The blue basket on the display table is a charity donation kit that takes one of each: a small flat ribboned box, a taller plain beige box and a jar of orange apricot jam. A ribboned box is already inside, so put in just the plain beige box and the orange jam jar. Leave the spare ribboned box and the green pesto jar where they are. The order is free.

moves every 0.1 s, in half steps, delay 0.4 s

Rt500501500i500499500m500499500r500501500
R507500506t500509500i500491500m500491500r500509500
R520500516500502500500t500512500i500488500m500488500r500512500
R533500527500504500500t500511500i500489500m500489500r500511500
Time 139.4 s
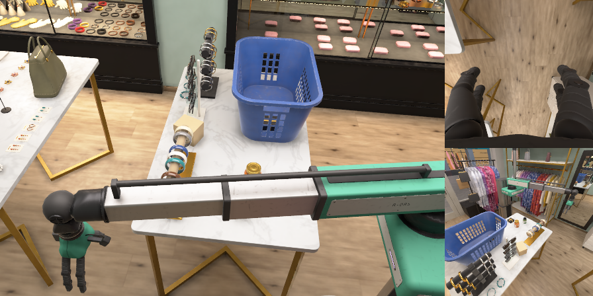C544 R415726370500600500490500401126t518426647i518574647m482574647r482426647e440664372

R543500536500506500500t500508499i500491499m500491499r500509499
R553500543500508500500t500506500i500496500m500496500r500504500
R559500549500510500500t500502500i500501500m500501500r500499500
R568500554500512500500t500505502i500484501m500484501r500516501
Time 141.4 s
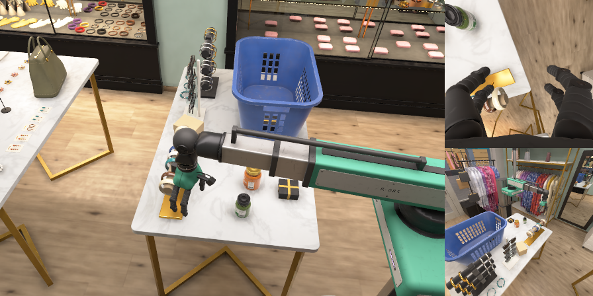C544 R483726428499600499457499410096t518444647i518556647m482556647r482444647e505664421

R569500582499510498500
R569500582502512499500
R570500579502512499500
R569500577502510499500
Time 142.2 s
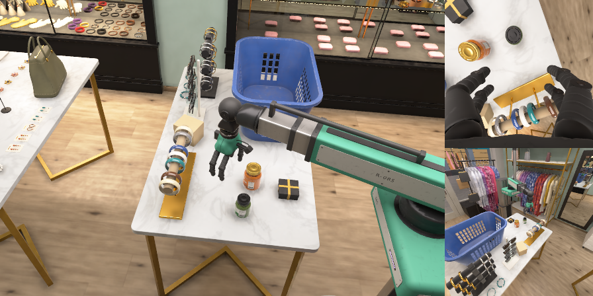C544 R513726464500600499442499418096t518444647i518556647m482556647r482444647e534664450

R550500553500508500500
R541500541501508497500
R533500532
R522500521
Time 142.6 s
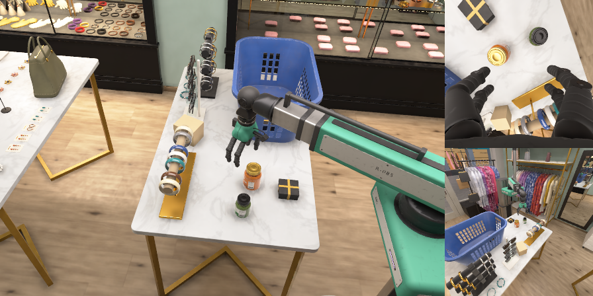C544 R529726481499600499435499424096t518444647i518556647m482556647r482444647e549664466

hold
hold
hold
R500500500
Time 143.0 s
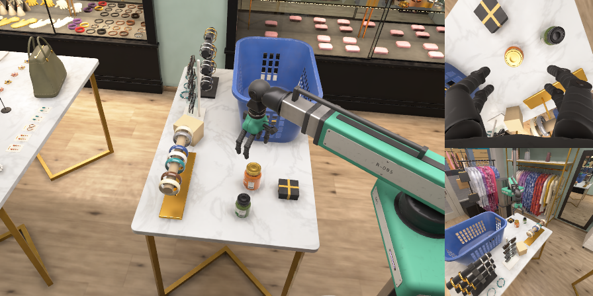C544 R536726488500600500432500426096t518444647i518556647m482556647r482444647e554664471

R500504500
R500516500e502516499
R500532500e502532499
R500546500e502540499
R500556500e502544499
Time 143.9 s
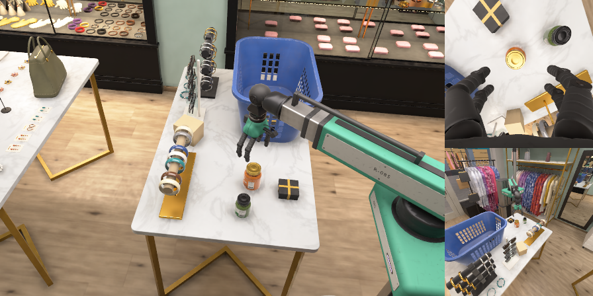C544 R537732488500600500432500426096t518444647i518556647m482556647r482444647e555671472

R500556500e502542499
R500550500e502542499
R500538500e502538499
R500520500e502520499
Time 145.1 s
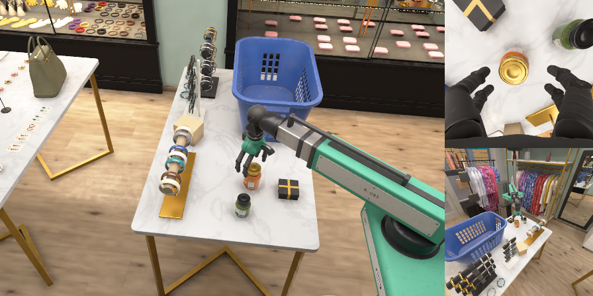C544 R537752488500600500432500426096t518444647i518556647m482556647r482444647e555691472

hold
hold
hold
R500504500
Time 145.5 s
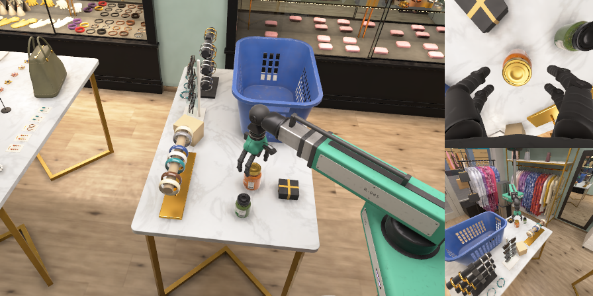C544 R539752489500600500432500426096t518444647i518556647m482556647r482444647e557691472

R500518500e502518499
R500536500e502534499
R500548500e502544499
R500552500e502544499
R500550500e502544499
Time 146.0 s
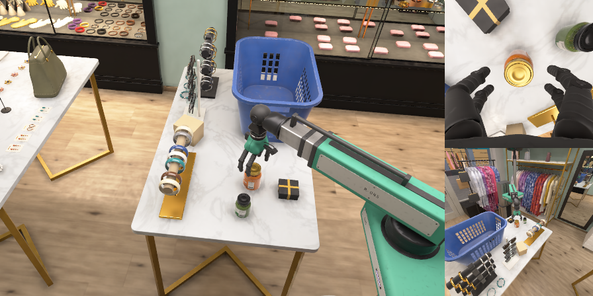C544 R539752489500600500432500426096t518444647i518556647m482556647r482444647e557691472

R500544500e502542499
R500528500e502528499
hold
hold
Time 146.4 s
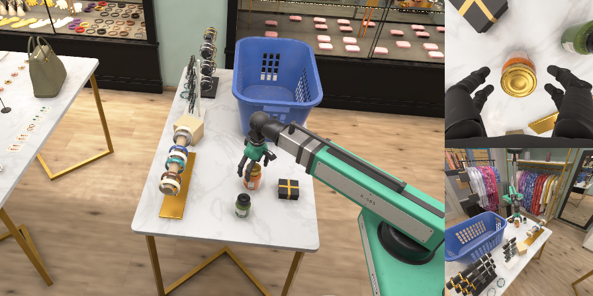C544 R540761489500600500432500426096t518444647i518556647m482556647r482444647e557700472

hold
hold
Rt500507500i500496500m500496500r500504500
Rt500508500i500495500m500495500r500505500
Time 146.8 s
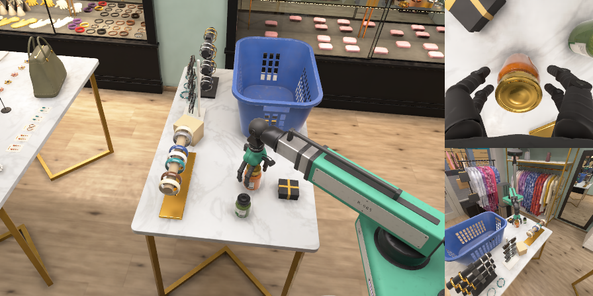C544 R540768489500600500432500426096t518444647i518556647m482556647r482444647e557706472

Rt500506500i500495500m500495500r500505500
Rt500501500i500495500m500495500r500505500
Ri500495500m500495500r500505500
Rt500500499i500495500m500495500r500505500
Rt500502500i500495500m500495500r500505500
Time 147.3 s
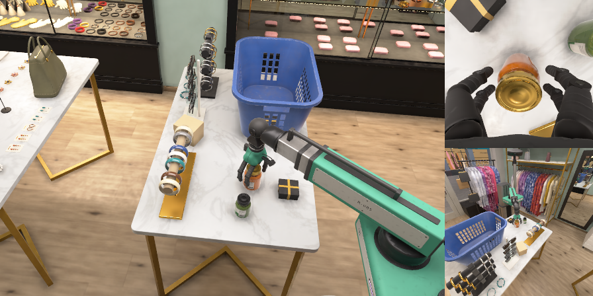C544 R540767489500600500432500426086t518450647i518552647m482552647r482447647e557706472

Rt500503500i500495500m500495500r500505500
Rt500504500i500495500m500495500r500505500
Rt500504500i500495500m500495500r500505500
Rt500503500i500495500m500495500r500505500
Rt500504500i500495500m500495500r500505500
Rt500505500i500495500m500495500r500505500
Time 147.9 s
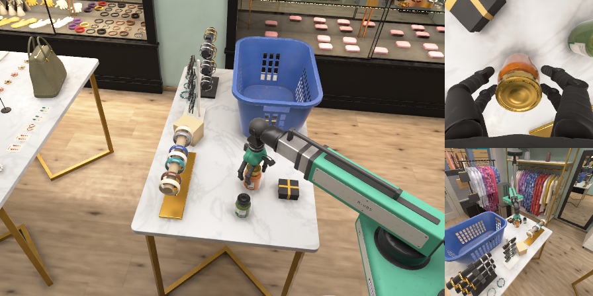C544 R540767489500600500432500426076t518452647i518544647m482544647r482456647e557706472

Rt500505500i500495500m500495500r500505500
Rt500505500i500495500m500495500r500505500
Rt500505500i500501500m500501500r500501500
Rt500501500i500498500m500498500r500502500
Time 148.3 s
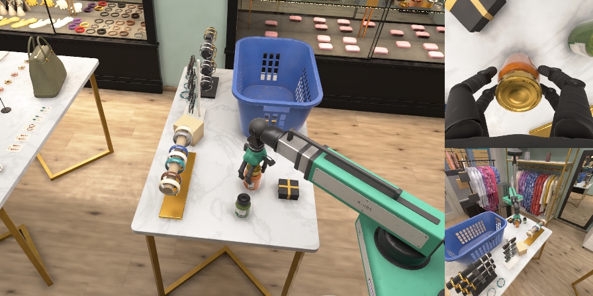C544 R540767489500600500432500426066t518457647i518539647m482539647r482461647e557706472

Rt500507499i500488498m500489498r500511498
Rt500513498i500478496m500478496r500520496
Rt500517497i500474494m500474494r500525494
Rr500525494
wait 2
R500498500
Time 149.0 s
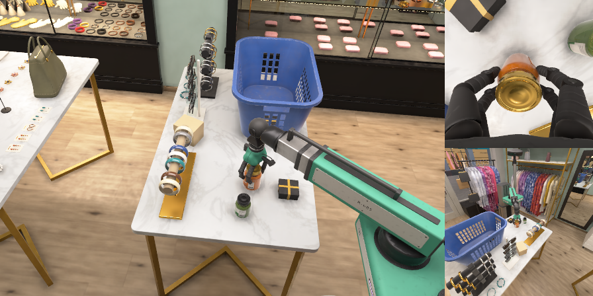C544 R539767489500600500432500426057t519463647i518536647m482535647r482464646e557706472

R500490500e502492499
R500480500e502482499
R500472500e502472499
R500460500e502464499
R500450500e502458499
R502444499e502456499
R500440500e502456499
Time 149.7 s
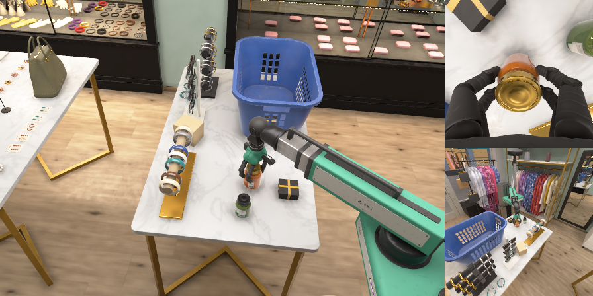C544 R539764489500600500432500426056t519463647i518535647m482535647r482465646e557702472

R500440500e502458499
R500440500e502458499
R502438499e502458499
R500440500e502458499
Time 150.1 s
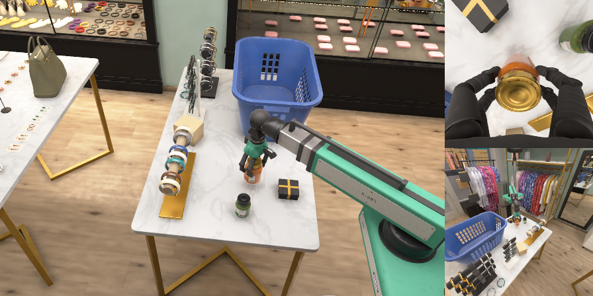C544 R540755489500600500432500426056t519463647i518535647m482535647r482465646e557692472

R500440500e502456499
R499440498e502458499
R499440498e502458499
R500440500e502456499
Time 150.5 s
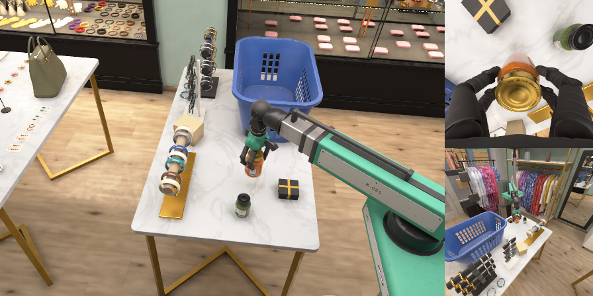C544 R540746490500600500432500426056t519463647i518535647m482535647r482465646e557685472

R500442500e502458499
R502440499e502458499
R500440500e502456499
R500440500e502458499
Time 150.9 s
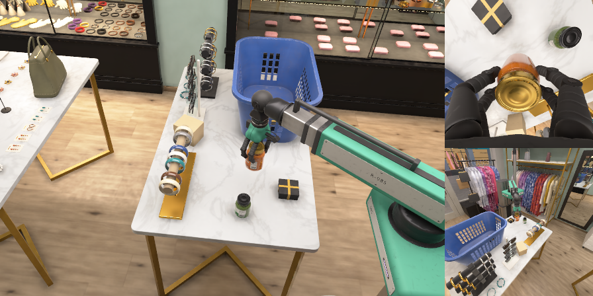C544 R539736489500600500432500426056t519463647i518535647m482535647r482465646e557675472

R500442500e502458499
R502440499e502458499
R500440500e502456499
R500442500e502458499
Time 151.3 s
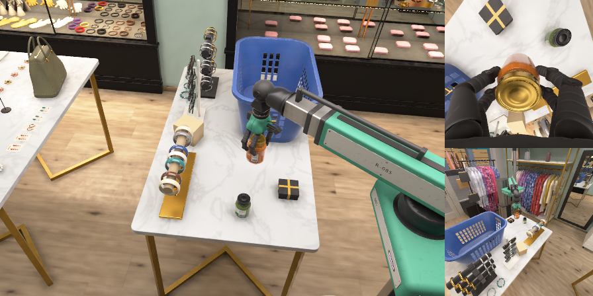C544 R539726489500600500432500426056t519463647i518535647m482535647r482465646e557665472

R500444500e502458499
R502452499e502456499
R500462500e502466499
R500478500
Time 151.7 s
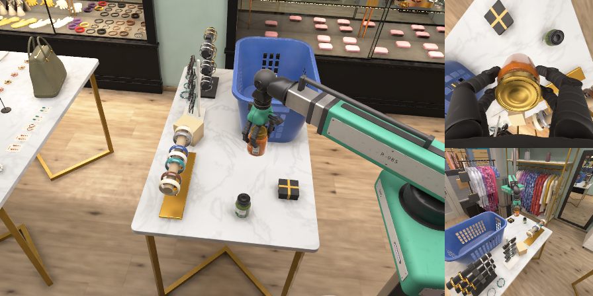C544 R539716489500600500432500426056t519463647i518535647m482535647r482465646e557655472

hold
hold
hold
hold
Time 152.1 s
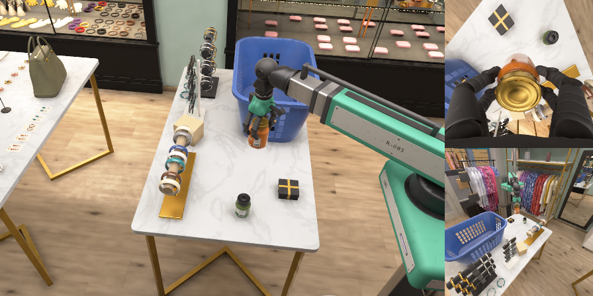C544 R540707490500600500432500426056t519463647i518535647m482535647r482465646e557645472

R505500511506500504500
R509498527515500509500
R514496540522500510500
R519492551527502513500
R521488561530502516500
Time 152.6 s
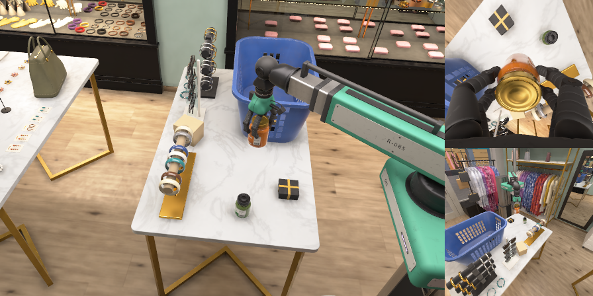C544 R539706490500600500432500426056t519463647i518535647m482535647r482465646e557644472

R524482568533500517500
R525476576535500516500
R526470582535500516500
R528466588533500517500
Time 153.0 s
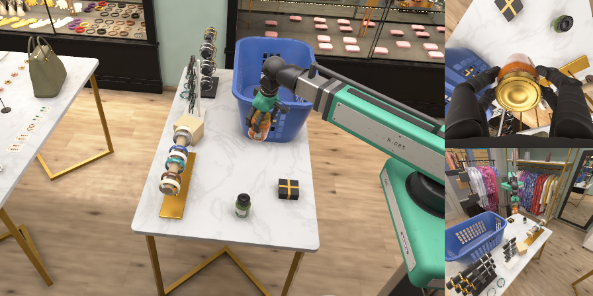C544 R542705498492599515432506427056t519463647i518535647m482535647r482465646e564644471

R529466592530500516500
R528468594527500513500
R527472597522500510500
R526484600
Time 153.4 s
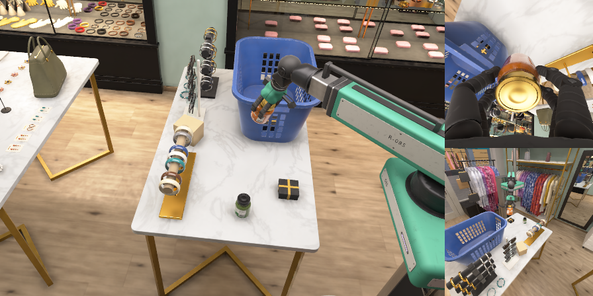C544 R547700516480590538431515430056t519463647i518535647m482535647r482465646e575644473

R528498603503500501500
R526508604494500496500
R527516601489500494500
R526522600484500492500
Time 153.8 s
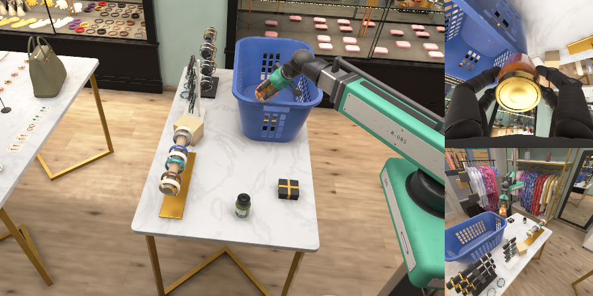C544 R553693537472579554429521433056t519463647i518535647m482534647r482465646e584644483

R525526602480502489500
R525526602478502488500
R524526600475500487500
R524522600475500487500
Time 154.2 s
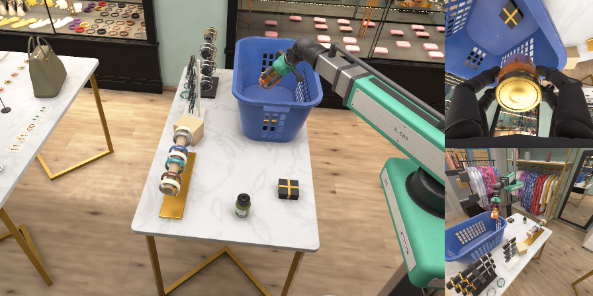C544 R558695560473582551430520432056t519463647i518535647m482535647r482465646e586644506

R525520602475500487500
R524516600475500487500
R524512598478500488500
R521508591478500490500
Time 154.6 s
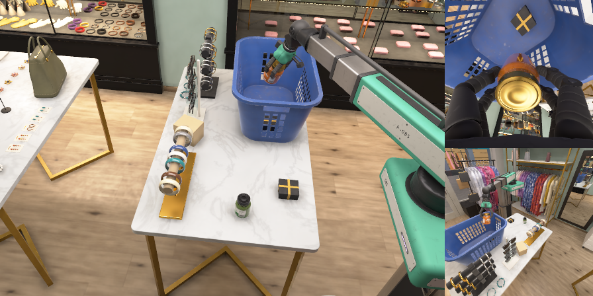C544 R565701585482593533431513429056t519463647i518535647m482535647r482465646e584644545

R519506583480500489500i501475494m501476494r501524494
R518504575483500490500i501475494m501476494r501524494
R514502566486500493500i501475494m501477494r501524494
R513500551489500494500i501476494m501477494r501524494
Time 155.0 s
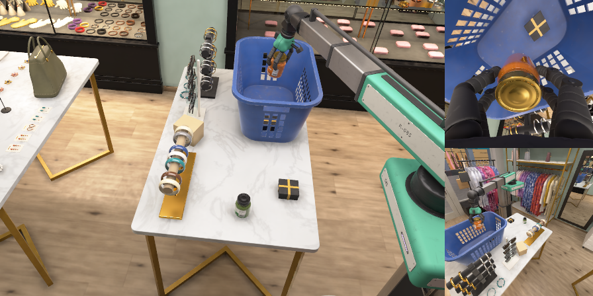C544 R570705605491598518432507427056t519463647i518535647m482535647r482465646e583644570

R511500537491500495500i501476494m501477494r501524494
R506498519i501476494m501477494r501524494
Ri501476494m501477494r501524494
R499498498i501476494m501477494r501524494
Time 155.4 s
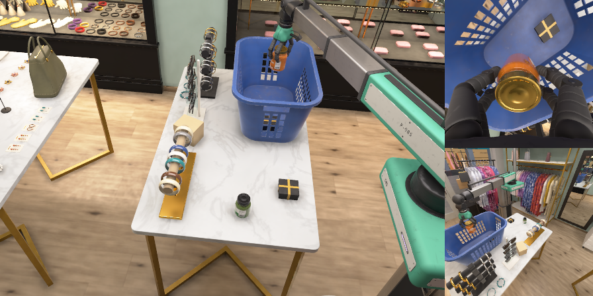C544 R573706621498600504432501426056t519463647i518535647m482534646r482465646e582644595

Ri501476494m501477494r501524494
Ri501476494m501477494r501524494
Rt499516496i501476493m501477494r501524494
Ri501476493m501477494r501524494
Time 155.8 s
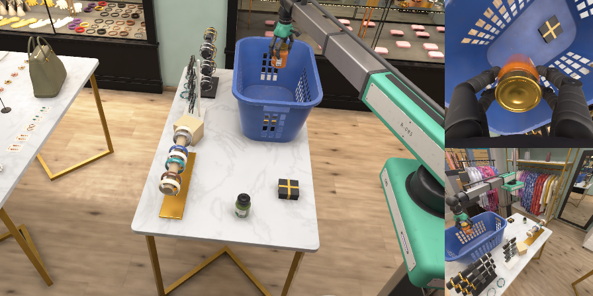C544 R575706626500600500432500426056t519463647i518535647m482534646r482465646e582644602

Ri501476494m501476494r501524494
Ri501476494m501476494r501524494
Ri501476494m501476494r501524494
Ri501476494m501476494r501524494
Ri501476494m501476494r501524494
